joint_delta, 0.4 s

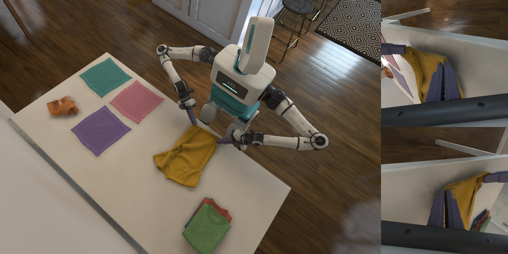R joints 37 66 -57 138 -106 48 -114, 338 -74 830, 19 69 -69, -1 71 71, 4. L joints 89 80 -115 141 -104 27 -113, 334 120 831, 27 -68 -68, -2 71 -71, 3. Torso joints 283. Base. Camera 986 282 2128, -41 -24 -88, -64 77 9

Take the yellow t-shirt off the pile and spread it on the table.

R485523504496531462457518 L500500500500500500500498 B500500500
